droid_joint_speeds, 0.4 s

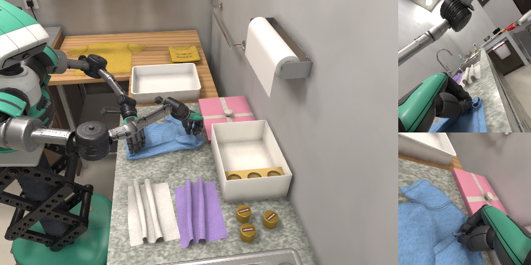R joints 92 19 -92 61 88 -47 -1, 661 -7 32, 0 1 -100, 73 69 1, 0, tips 15 40 125, 21 51 126, 4 47 125, -12 47 122, -28 49 109. L joints 63 42 -78 110 104 -21 -43, 420 -94 31, 8 -57 -82, -14 81 -57, 0, tips 15 -42 124, 22 -52 126, 4 -49 126, -12 -47 122, -27 -49 109. Torso joints 232. Base. Camera 546 -1044 890, 11 76 -64, 99 -14 0

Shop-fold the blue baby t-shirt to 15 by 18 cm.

[-0.01, -0.03, 0.00, -0.03, -0.01, 0.01, 0.00, 1.00, 0.000, 0.000, 0.000, 0.000, 0.000, 0.000, 0.000, 0.000, 0.000, 0.000, 0.000, 0.000, 0.000, 0.000, 0.000, -0.04, 0.03, 0.03, 0.00, 0.04, -0.02, -0.07, 1.00, 0.000, 0.000, 0.000, 0.000, 0.000, 0.000, 0.000, 0.000, 0.000, 0.000, 0.000, 0.000, 0.000, 0.000, 0.000, 0.000, 0.000, 0.000, 0.000]
